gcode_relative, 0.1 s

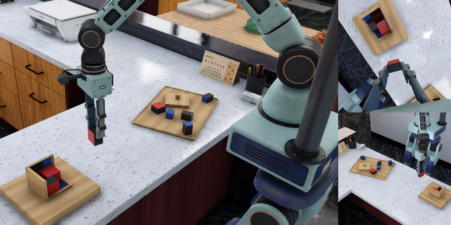R 462 287 165, 0 0 -100, 98 -22 0, 41. Base. Camera -278 881 793, 53 -67 -52, -75 -65 7

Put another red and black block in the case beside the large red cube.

G91 G1 X0.5 Y20.0 Z-0.9 A0.3 B-0.2 C3.5 S31.9
